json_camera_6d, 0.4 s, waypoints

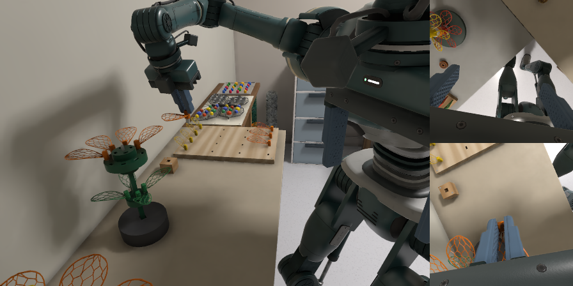R -70 -88 672, 24 66 71, 89 14 -43, 9. L 155 41 269, 8 88 46, -29 -42 86, 110. Base. Camera 518, -9 -88 -46
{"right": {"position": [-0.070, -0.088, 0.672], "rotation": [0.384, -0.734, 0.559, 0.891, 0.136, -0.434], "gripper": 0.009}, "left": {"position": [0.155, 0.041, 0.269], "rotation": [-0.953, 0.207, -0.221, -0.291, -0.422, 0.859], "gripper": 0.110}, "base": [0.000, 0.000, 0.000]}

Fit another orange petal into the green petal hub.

{"right": {"position": [-0.163, -0.061, 0.601], "rotation": [-0.100, -0.735, 0.671, 0.994, -0.105, 0.034], "gripper": 0.007}, "left": {"position": [0.155, 0.040, 0.269], "rotation": [-0.953, 0.207, -0.221, -0.291, -0.424, 0.858], "gripper": 0.110}, "base": [0.000, 0.000, 0.000]}
